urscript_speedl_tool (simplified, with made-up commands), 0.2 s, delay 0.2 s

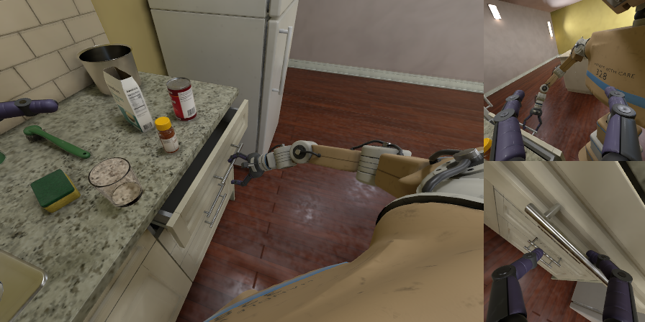R -36 610 504, -76 60 25, -15 -54 83, 70, tips 0 -43 146, 0 44 147. L -239 146 146, 98 15 15, 13 13 -98, 126, tips 0 75 146, 0 -74 147. Camera 1517, 0 74 68, 100 0 0

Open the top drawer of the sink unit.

right: speedl(in_tool([-0.082, -0.076, -0.147, 0.00, 0.00, 0.00]), a=5)
right: rq_move(122)
right: set_thumb([0.000, 0.000, 0.000])
right: set_index([0.000, 0.000, 0.000])
left: speedl(in_tool([0.001, 0.000, 0.002, 0.00, 0.00, 0.00]), a=5)
left: rq_move(0)
left: set_thumb([0.000, 0.000, 0.000])
left: set_index([0.000, 0.000, 0.000])
